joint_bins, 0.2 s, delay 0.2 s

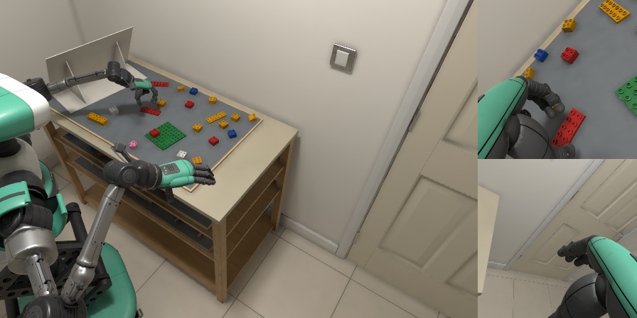R joints 136 92 -83 122 -96 79 -149, 469 -356 330, 27 0 -96, 96 1 27, 96, tips 15 -12 123, 21 106 124, 4 106 125, -13 107 122, -28 104 102. L joints 58 66 -37 105 53 -76 40, 582 355 88, 0 -1 -100, -98 -19 0, 43, tips 15 -18 124, 24 -76 125, 7 -75 125, -10 -40 65, -21 -39 60. Torso joints 174. Base. Camera 267 -927 1071, 36 58 -73, 86 -51 2

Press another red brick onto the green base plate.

128 128 128 128 128 128 128 255 128 128 128 128 128 128 128 128 128 128 128 128 128 128 128 137 131 124 98 147 139 94 113 128 128 128 128 128 128 128 128 128 128 128 128 128 128 128 128 128 128 128
